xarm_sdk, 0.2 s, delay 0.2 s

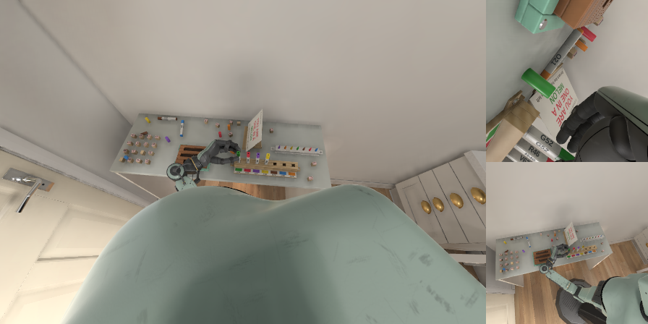R 417 -214 103, -60 -80 -1, 80 -60 -3, 22, tips 19 36 149, 31 76 150, 8 76 150, -13 49 78. Base. Head -33 62. Camera 84 -35 739, 39 -25 -88, -54 -84 0
arm.set_servo_cartesian([417.4, -213.5, 103.0, -112.3, 88.0, 120.5])
arm.set_gripper_position(159)
arm.move_thumb(19.5, 35.5, 148.8)
arm.move_index(30.5, 76.4, 150.3)
arm.move_middle(7.6, 76.0, 150.5)
arm.move_ring(-13.2, 48.5, 78.4)
base.move(0.0, 0.0, 0.0)
head.move(-33.0, 62.1)

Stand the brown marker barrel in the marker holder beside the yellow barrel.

arm.set_servo_cartesian([439.9, -192.5, 122.2, -134.0, 87.8, 98.8])
arm.set_gripper_position(156)
arm.move_thumb(19.6, 35.4, 148.8)
arm.move_index(30.4, 76.3, 150.3)
arm.move_middle(7.6, 76.1, 150.4)
arm.move_ring(-13.2, 48.6, 79.8)
